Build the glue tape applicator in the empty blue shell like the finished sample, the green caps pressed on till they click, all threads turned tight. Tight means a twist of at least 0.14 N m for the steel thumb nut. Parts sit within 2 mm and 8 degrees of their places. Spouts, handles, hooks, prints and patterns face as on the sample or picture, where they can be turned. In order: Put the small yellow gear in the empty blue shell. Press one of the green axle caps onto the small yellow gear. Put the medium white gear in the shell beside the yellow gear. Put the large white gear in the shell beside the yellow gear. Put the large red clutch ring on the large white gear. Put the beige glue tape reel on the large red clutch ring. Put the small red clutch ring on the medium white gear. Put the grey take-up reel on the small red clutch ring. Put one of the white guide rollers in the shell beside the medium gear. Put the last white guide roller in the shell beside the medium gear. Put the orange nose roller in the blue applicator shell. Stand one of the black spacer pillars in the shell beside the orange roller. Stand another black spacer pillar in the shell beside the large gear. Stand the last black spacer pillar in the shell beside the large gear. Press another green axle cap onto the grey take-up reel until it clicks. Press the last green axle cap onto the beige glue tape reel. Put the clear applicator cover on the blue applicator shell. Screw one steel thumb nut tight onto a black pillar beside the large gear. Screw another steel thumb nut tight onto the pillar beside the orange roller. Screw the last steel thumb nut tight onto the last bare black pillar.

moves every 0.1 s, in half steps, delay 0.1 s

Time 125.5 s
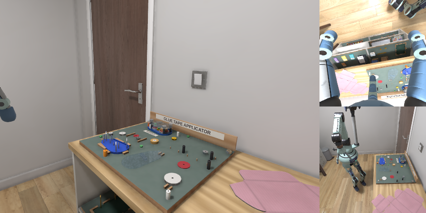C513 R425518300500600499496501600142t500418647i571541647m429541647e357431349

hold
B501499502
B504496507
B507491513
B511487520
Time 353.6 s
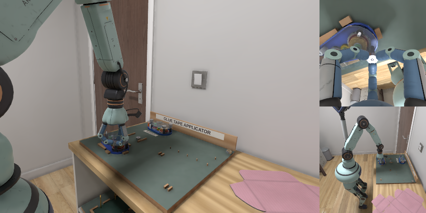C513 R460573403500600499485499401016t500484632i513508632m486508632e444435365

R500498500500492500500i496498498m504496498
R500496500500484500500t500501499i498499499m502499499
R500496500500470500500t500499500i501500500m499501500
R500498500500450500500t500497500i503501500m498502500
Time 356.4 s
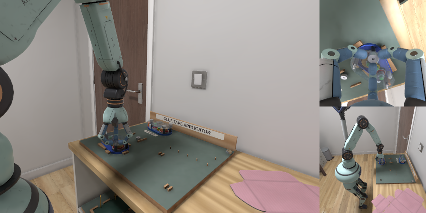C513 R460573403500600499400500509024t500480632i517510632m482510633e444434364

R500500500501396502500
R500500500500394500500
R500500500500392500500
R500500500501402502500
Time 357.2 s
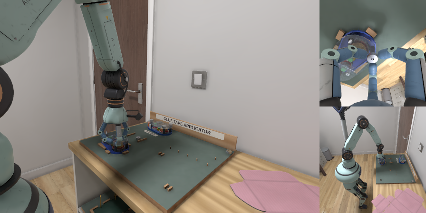C513 R460573403500600500444500417024t500480632i517510632m482510633e444434364

R500500500500506500500t500505501i496498501m505497500
R500500500500514500500
R500500500500532500500i496498500
R500500500500550500500t500499500m500500499
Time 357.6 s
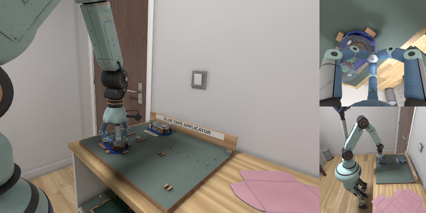C513 R460573403500600500438500422018t500483633i515508633m485509634e444434364

R500502500500576500500t500503497i494497496m506496496
R500504500499596498500t500508494i489494492m511493491
R500504500499602498500t500511493i486492489m515490489
R500502500500606500500i487493490m513491490
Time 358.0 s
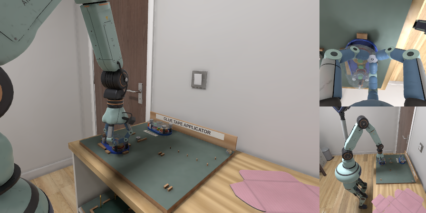C513 R460573403500600500402500481016t500484632i513507632m487509632e444435364

R500502500500604500500
R500504500499606498500
R500504500499606498500
R500506500500606500500
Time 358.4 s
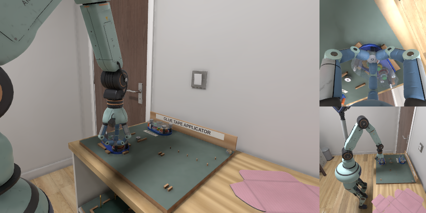C513 R460573403501600500417500556016t500484632i513507632m487509632e444435365

R500506500500608500500
R500508500500608500500
R500508500499606498500
R500506500499606498500
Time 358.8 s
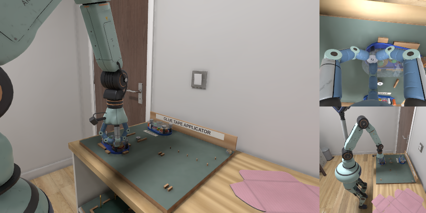C513 R460574403501600501473500596016t500484632i514507631m487509632e444435365

R500506500500606500500
R500506500500606500500i486494491m512490491
R500506500500606500500
R500506500500608500500
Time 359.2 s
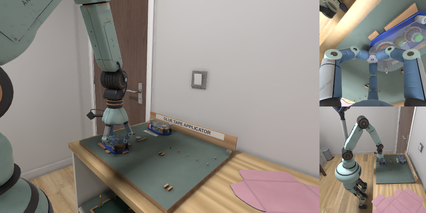C513 R460574403501600500558499581016t500484632i514507631m487509632e444435365

R500506500500606500500
R500506500499606498500
R500506500499606498500
R500506500500608500500i486495491m511488491
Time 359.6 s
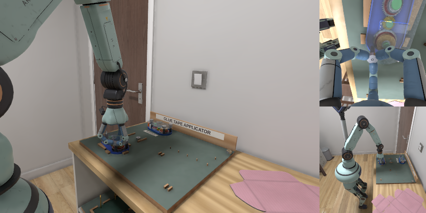C513 R460574403501600500599499516016t500484632i514506631m488510632e444435365

R500506500500608500500
R499506498500606500500
R499506498499606498500i485497492m510486491
R500506500499602498500
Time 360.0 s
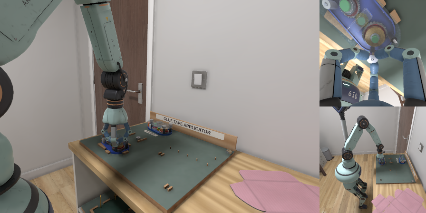C513 R460574403501600500581499441016t500484632i515504631m489511631e444435365

R498506501500580500500i483500492m508484491
R498506501500552500500
R500500500500496500500i482504492m506480491
hold
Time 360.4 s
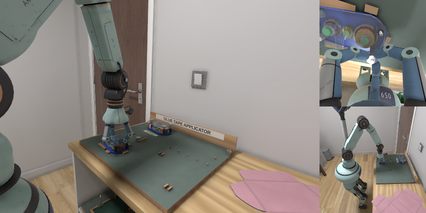C513 R460574403501600499552499415017t500484632i515502631m490514631e444435365

Rt500510493i483505492m506479490
hold
Rt500511492i488498493
R500500500
Ri490496493
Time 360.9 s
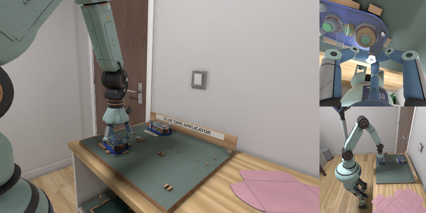C513 R460573403501600499560499420016t500483633i510509631m488512632e444435365

R498500501
hold
R500500500
Ri491496494m507480489
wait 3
R498500501t500507496i495498497m504489495
R496500501t500501500i499500500m501499500
R496502501t500498500i502501500m498501500
Rt500496500i503502500m496502500
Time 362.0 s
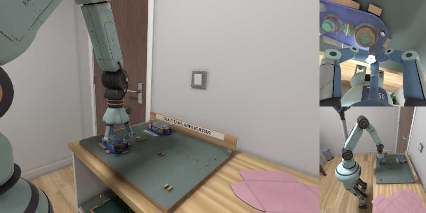C513 R460573403501600500560499420017t500482633i510509632m489512632e444435365

Rt500494500i507503500m493502500
Rt500496500i508503500m493500500
Rt500499500i507502501m495499500
Ri504500501m498498500
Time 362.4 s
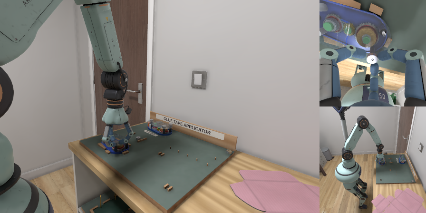C513 R460574403501600500560499420028t500477633i516512632m483514632e444435365

Ri501499501
R500498500m500499500
R500496500
R500494500
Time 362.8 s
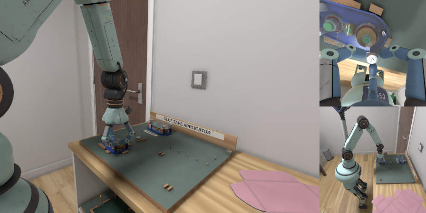C513 R460573403501600500560499420030t500477633i520512633m481512632e444435365

R500488500500496500500
R500472500500492500500
R507454500500482500500
R523434500499468498500
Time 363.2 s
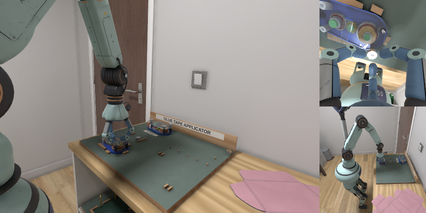C513 R461567403501600500566499425030t500477633i520512633m481512632e442431360

R548436504499458498500
R578462507499454498500
R600486508499454498500
R608496507499454498500
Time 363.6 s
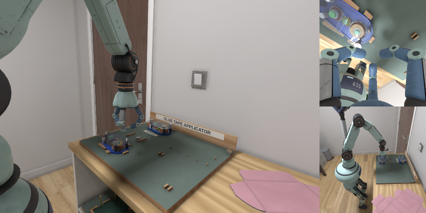C513 R476558404502600499587498450030t500477633i520512633m481512632e445430355

R609500509499452498500
R606502508498452497500
R608500507499454496500
R608500507500454497500
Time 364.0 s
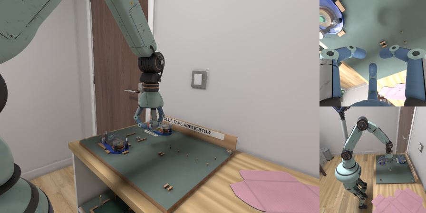C513 R500558406504600499599496484030t500477633i520511633m481512632e456436358

R605500507500454497500
R608502507499454496500
R609502509499454496500
R609500509500452497500
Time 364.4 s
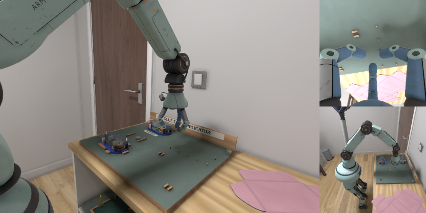C513 R523558407506600500598495518030t500477633i520511633m481512632e467444360

R608500507500452497500
R608502507500454497500
R606502508499454496500
R606500508499454496500
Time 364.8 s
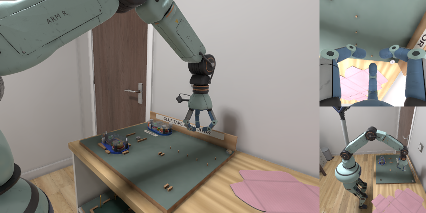C513 R547558408506600502586494551030t500477633i520511633m481512632e480457362

R608500507500454497500
R609502509500452497500
R598514507502452496500
R569536506501454494500
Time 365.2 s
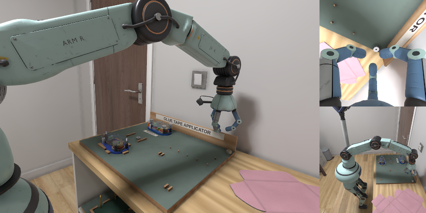C513 R569559409506600503563493578030t500477633i520511633m481512632e493479363

R538550504499462496500
R517550502500480497500
R506536501
R501516502
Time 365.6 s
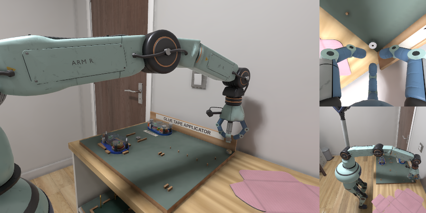C513 R574568410507600504548493587030t500477633i520511633m481512632e496490363

hold
hold
hold
R500516500
R503536500
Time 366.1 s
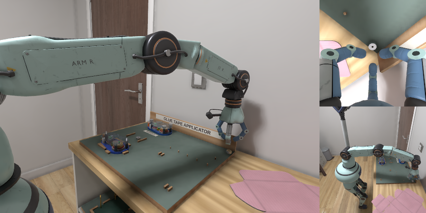C513 R575569410508600505548492587030t500477633i520511633m481512632e496492363

R504552502
R505556504
R504546502
R503530500
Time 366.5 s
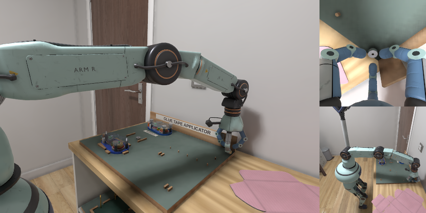C513 R575581410507600504548493587030t500477633i520511633m481512632e498501364

R501512502
R500504500
hold
hold
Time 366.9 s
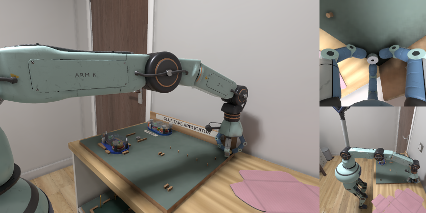C513 R575583410508600505548492587029t500478632i520511633m481512632e498502364

Rt500504500i496497500m504497500
hold
Rt500504500i496497500m504497500
Rt500503501i495498500m504498500
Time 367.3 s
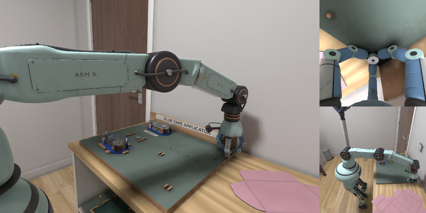C513 R575583410508600505548492587022t500481632i517509633m484509632e498502364

Rt500503501i495498500m504498500
Rt500503501i499500500m500501500
Rt500500499i497498498m503499498
Rt500501497i495497495m506497495
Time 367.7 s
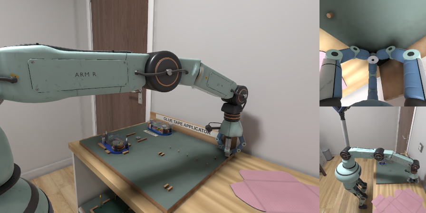C513 R575583410508600505548492587018t500484633i515509634m485509633e498502364

Rt500503497i492495494m508495495
hold
Ri493497496
hold
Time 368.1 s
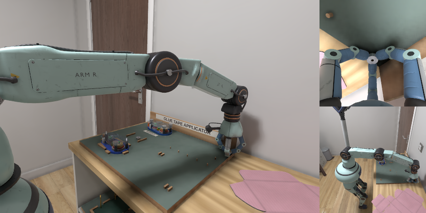C513 R575583410508600505548492587016t500483632i514507632m486507632e498502364

hold
R501488502
R501472502
R500448500
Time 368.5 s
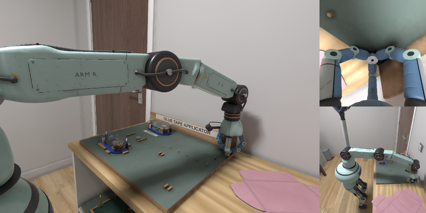C513 R576581411508600505548492587016t500483632i514507632m486507632e498502364

R499428498500498500500
R497410500498492501500
R488406501498486501500
R459432505498476501500
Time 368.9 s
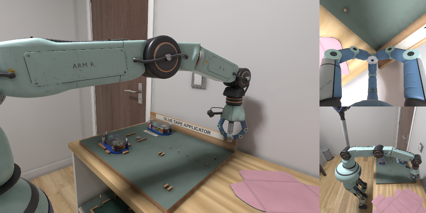C513 R575562411507600505543493590016t500483632i514507632m486507632e496490363

R430462510498468501500
R408486511498466501500
R400496512497464500500
R395498513497462500500
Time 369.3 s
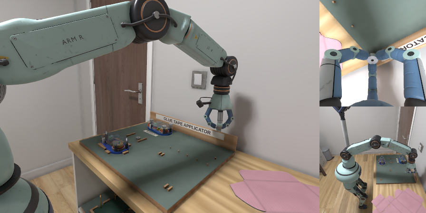C513 R559557413506600505523494597016t500483632i514507632m486507632e488471363

R394500512498460501500
R396500510497460502500
R397500512497462502500
R395500513498462501500
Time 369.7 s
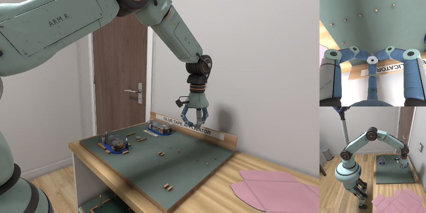C513 R534557416505600505489496599016t500483632i514507632m486507632e473452364

R397500512498462501500
R398500514497462502500
R395500513497460502500
R398500514498462501500
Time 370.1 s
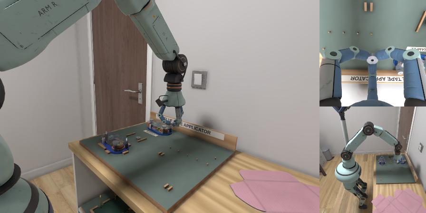C513 R514558419504600505464497593016t500483632i514507632m486507632e465445364

R397498512498462501500
R398498511497462502500
R395500513497460502500
R395500513498460501500
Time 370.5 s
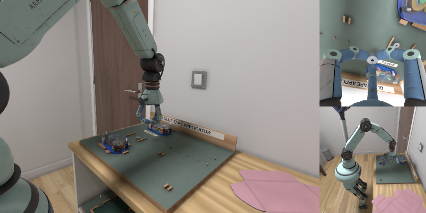C513 R488557422502600504436499577016t500483632i514507632m486507632e452438365

R398500514498462501500t500504497i494497497m506497496
R398500514498462501500
R395500513497462502500
R397500512497462502500
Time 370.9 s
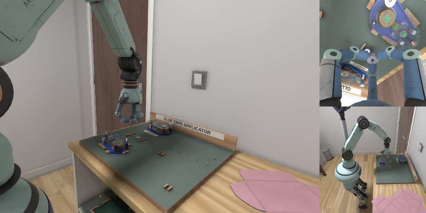C513 R465557425501600502417500555016t500483631i514507632m486508632e442435366

R396500515498460501500
R410512512498460501500
R423528510498462501500
R449538505498462501500
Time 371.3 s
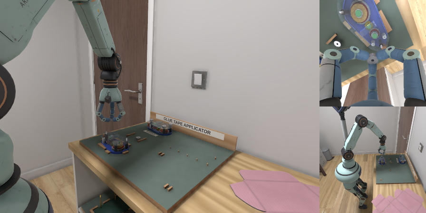C513 R447559428501600501405500531016t500483631i514507632m486508632e436434367

R477538502498462501500
R494528502498472501500
hold
R500502500
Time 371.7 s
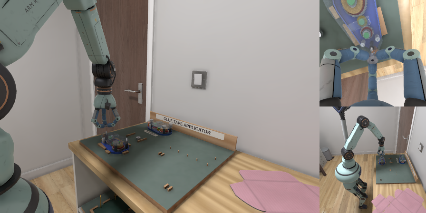C513 R442566429500600500400500509016t500483631i514507632m486508632e434438373

hold
hold
R500502500
R500506500
R502510499
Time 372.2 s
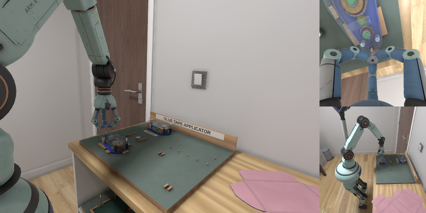C513 R442567429500600500400500509016t500483631i514507632m486508632e434438373

R502512499
R500512500
R500510500
R500510500
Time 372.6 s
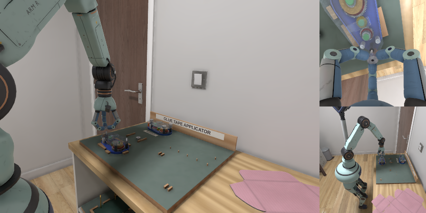C513 R442569429500600500400500509016t500483631i514507632m486508632e434439374

R500510500
R501510502
R500508503
R498508501
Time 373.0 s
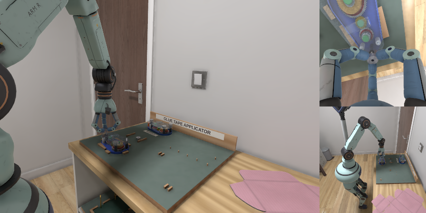C513 R442571429500600500400500509016t500483631i514507632m486508632e434440376

R500510500
R502512499
R502510499
R500506500
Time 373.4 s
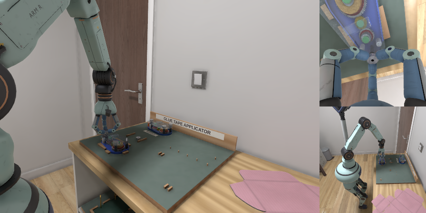C513 R442573429500600500400500509016t500483631i514507632m486508632e435441377

hold
R500502500
Rt500504498i493497496m505497498
hold
R500502500500516500500
R500502500500540500500
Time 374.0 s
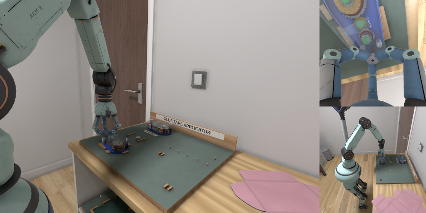C513 R442574429500600500401500510016t500483631i514507632m486507631e435442377

R500502500500568500500
R500502500499590498500
R500502500499602498500
R500502500500604500500
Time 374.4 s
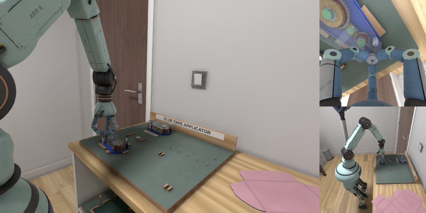C513 R442574429500600500415500553016t500483631i514507632m486507631e435442377

R500502500500604500500
R500502500499604498500
R500504500499608498500
R500502500500606500500
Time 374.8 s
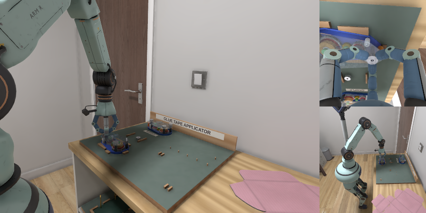C513 R442574429500600500476500597016t500483631i514507632m486507631e435442377

R500502500500604500500
R499504498499606498500
R499502498499606498500
R499502498500606500500
